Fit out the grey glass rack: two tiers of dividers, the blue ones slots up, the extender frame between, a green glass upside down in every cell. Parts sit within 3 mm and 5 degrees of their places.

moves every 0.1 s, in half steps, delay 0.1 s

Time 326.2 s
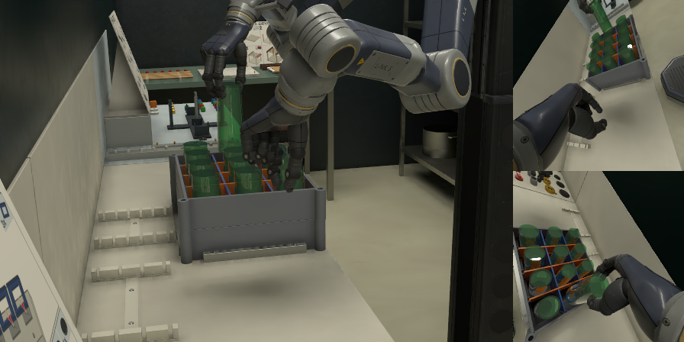C515 R479552600500600500435500424042t515518624i524575625m507574625r490543556l478542551e515533689 L502567489500600500557500418006t515468624i516439625m506457574r490460566l479461560e564537517

hold
Rt503521496r500501500
R502500502
R503514504
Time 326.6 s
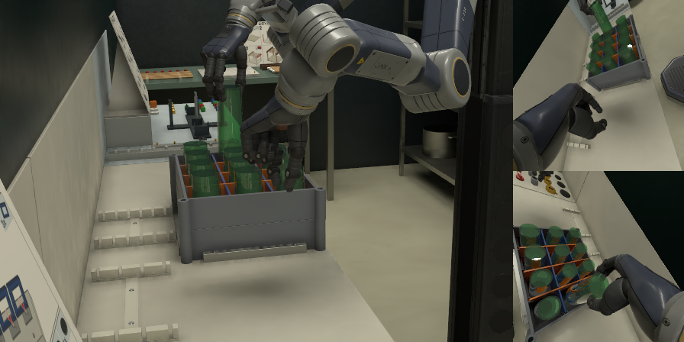C515 R479553600500600500436500424042t515518624i524575625m507574625r490543556l478542551e516533689 L502567489500600500557500418006t515468624i516439625m506457574r490460566l479461560e564537517

R501534504498500498500
R500554502
R502566502
R504570501
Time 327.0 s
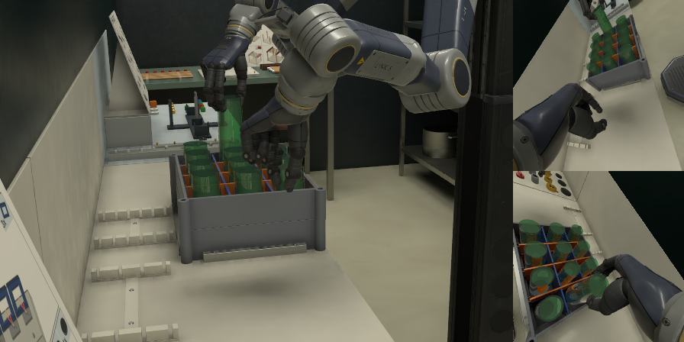C515 R479560600501600499436500424042t516518624i524575625m507574625r490543556l478542551e520537690 L502567489500600500557500418006t515468624i516439625m506457574r490460566l479461560e564537517

R503570504e529522505
R501564504
R501556506
R501538506
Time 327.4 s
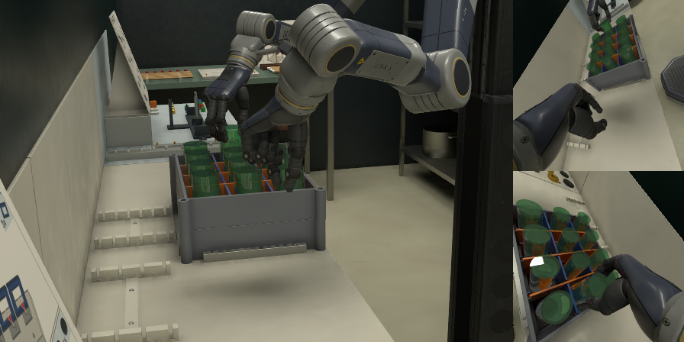C515 R479575600501600499436500423042t516518624i524575625m507574625r490543556l478542551e527543690 L503567489500600500557500418006t515468624i516439625m506457574r490460566l479461560e564537517

R503522504t500516497i499492499m500492498
R502510502t500506499i500497499m500497499
Rt500499500i500501500m500501500
Rt500498500i500502500m500502500
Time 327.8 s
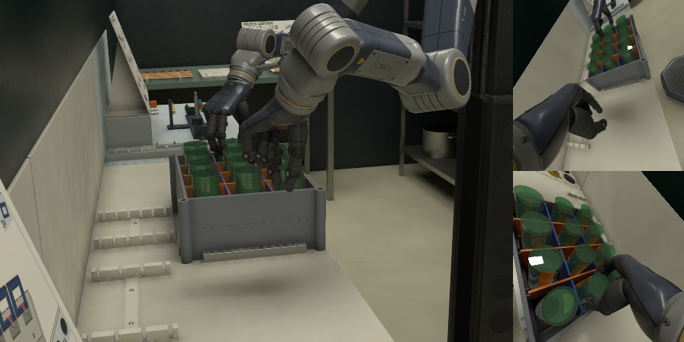C515 R479581600501600499436500424043t516517624i524575625m507574625r490543556l478542551e530545690 L503567489500600500557500418006t515468624i516439625m506457574r490460566l479461560e564537517

Rt501497500i500503500m500503500
Rt501496500i500504500m500504500
Rt500494500i500507500m500508500r500498503l500498504
Rr500499503l500499503
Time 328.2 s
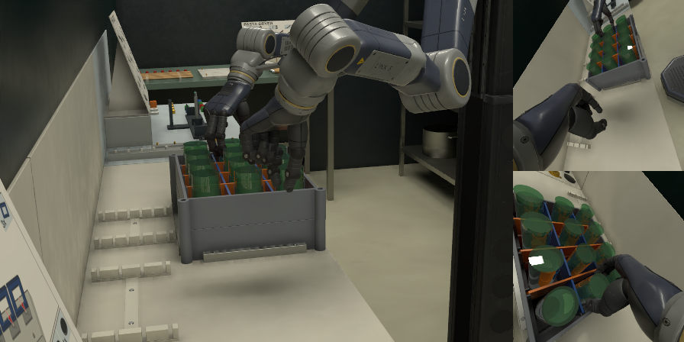C515 R479582600501600499436500423052t517512624i524580625m507579625r490543556l478542551e530545690 L502567489500600500557500418006t515468624i516439625m506457574r490460566l479461560e564537517

Rt499498500r500498506l501498505
Rr500499504l501499503
Rt499500500
Rr500500502l500500502
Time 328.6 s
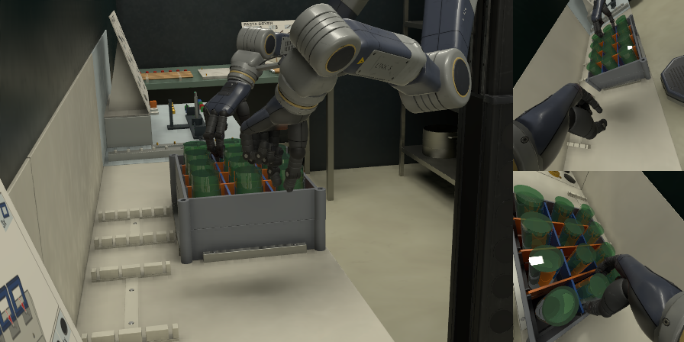C515 R479582600501600499436500424060t515509624i524584625m507584625r490541563l478539557e530545690 L502567489500600500557500418006t515468624i516439625m506457574r490460566l479461560e564537517

Rr500500502
Rr500500502l500500502
Rr500500502
R503494504l501500501
R503478504l501500501
R501458504
R501440506r500499501
